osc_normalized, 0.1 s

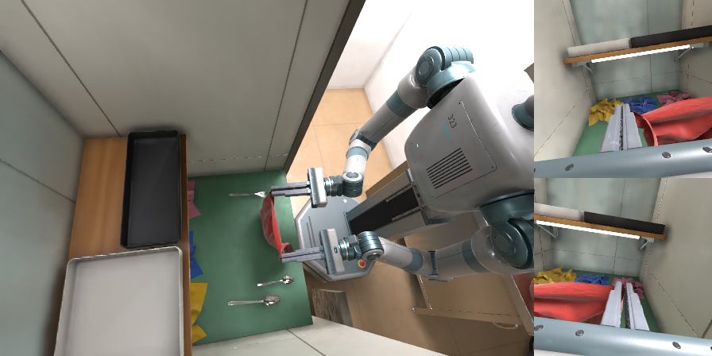R 532 -37 1029, 98 -7 -18, -7 -100 0, 8. L 532 182 1028, 98 0 -18, 0 -100 0, 2. Base. Camera 696 257 1850, -16 -38 -91, -98 13 12

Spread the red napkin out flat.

[0.039, 0.001, -0.041, 0.007, 0.032, -0.015, 0.91, 0.038, 0.002, -0.039, 0.001, 0.033, -0.002, 1.00, 0.000, 0.000, 0.000]
